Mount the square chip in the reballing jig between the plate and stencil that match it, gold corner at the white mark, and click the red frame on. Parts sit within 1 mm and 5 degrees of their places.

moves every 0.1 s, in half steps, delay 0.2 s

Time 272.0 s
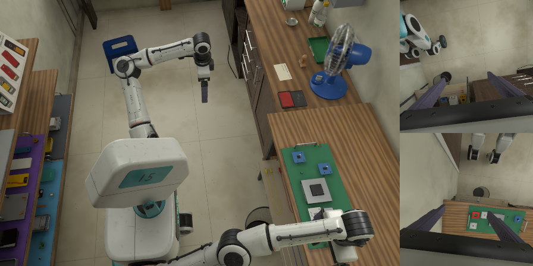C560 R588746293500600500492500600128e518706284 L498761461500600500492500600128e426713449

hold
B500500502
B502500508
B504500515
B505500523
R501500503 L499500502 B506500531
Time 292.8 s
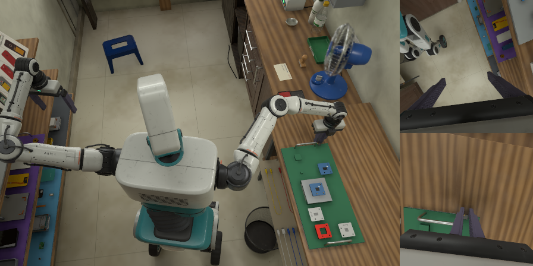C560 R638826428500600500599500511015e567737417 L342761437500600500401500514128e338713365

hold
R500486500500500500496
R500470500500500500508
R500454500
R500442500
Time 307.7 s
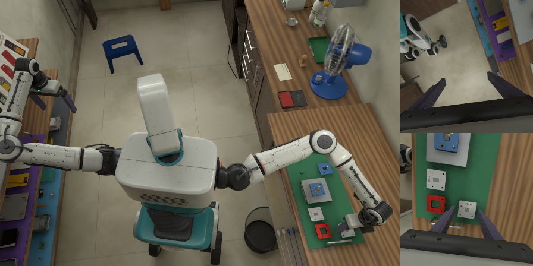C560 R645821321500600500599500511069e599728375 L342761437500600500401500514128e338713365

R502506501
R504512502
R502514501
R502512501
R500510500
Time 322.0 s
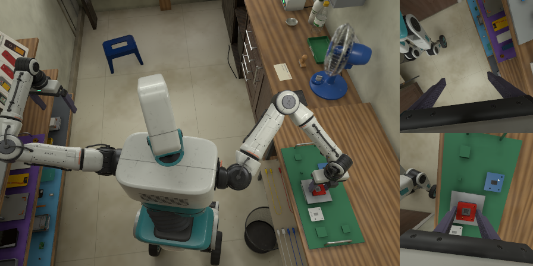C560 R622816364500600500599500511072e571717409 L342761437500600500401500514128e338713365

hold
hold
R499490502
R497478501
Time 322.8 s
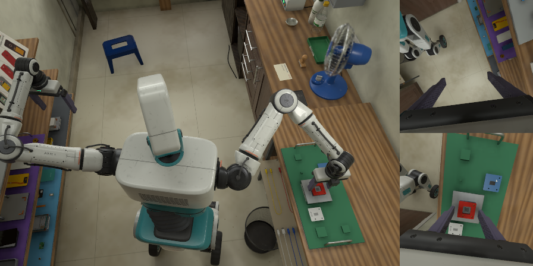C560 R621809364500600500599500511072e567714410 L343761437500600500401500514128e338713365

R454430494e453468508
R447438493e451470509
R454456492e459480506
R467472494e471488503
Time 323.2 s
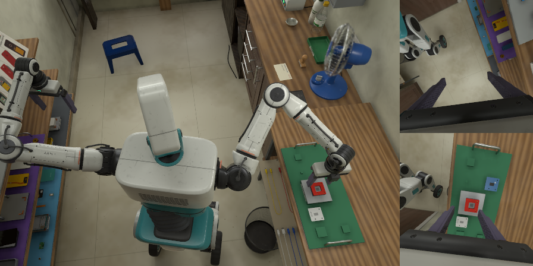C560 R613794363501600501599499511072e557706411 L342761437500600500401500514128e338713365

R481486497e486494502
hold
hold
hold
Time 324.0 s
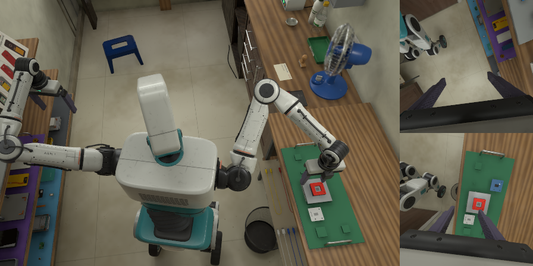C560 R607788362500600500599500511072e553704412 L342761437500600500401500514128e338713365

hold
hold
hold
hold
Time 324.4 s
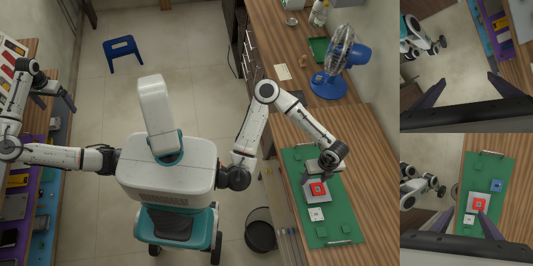C560 R607788362500600500599500511072e553705412 L342761437500600500401500514128e338713365

hold
hold
hold
hold
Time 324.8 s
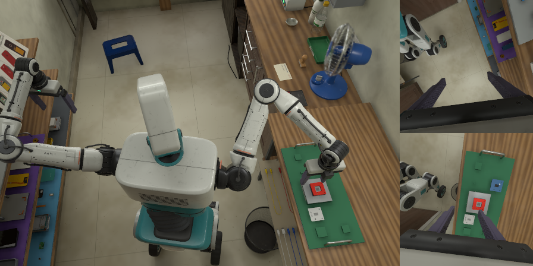C560 R607788362500600500599500511072e553705412 L342761437500600500401500514128e338713365

done
